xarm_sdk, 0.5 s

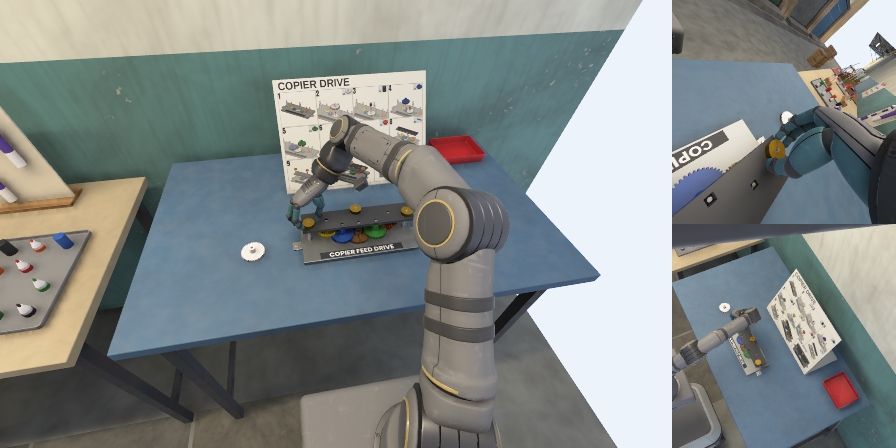R 503 132 75, 0 0 -100, -27 96 0, 26, tips 12 20 105, 20 59 105, 5 58 105. Base. Head -9 47. Camera 20 146 574, 68 -11 -73, -16 -99 0
arm.set_servo_cartesian([502.8, 131.8, 74.6, -179.8, 0.0, -164.5])
arm.set_gripper_position(275)
arm.move_thumb(11.8, 19.8, 104.6)
arm.move_index(20.2, 59.0, 105.1)
arm.move_middle(5.2, 58.0, 105.3)
base.move(0.0, 0.0, 0.0)
head.move(-9.2, 46.6)

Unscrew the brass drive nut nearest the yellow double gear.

arm.set_servo_cartesian([503.2, 133.4, 76.0, -179.5, -0.1, -233.8])
arm.set_gripper_position(334)
arm.move_thumb(12.3, 16.9, 104.6)
arm.move_index(20.2, 60.9, 105.1)
arm.move_middle(5.2, 61.3, 105.3)
base.move(0.0, 0.1, 0.0)
